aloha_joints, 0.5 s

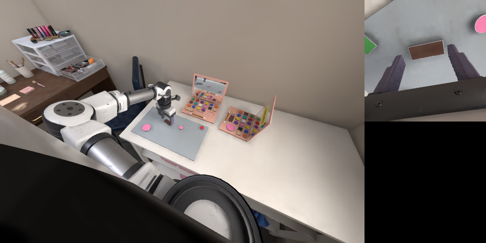R joints -87 103 109 102 -99 -69 5, 632 319 42, 1 0 -100, -27 -96 0, 68. Torso joints 618. Base. Camera 238 32 623, 56 27 -78, 43 -90 0
[-1.520, 1.796, 1.899, 1.784, -1.732, -1.202, 0.079, 0.62, 0.618, 0.000, 0.000, 0.000]

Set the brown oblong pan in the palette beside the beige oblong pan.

[-1.513, 1.771, 1.918, 1.782, -1.703, -1.186, 0.076, 0.63, 0.618, 0.000, 0.000, 0.000]
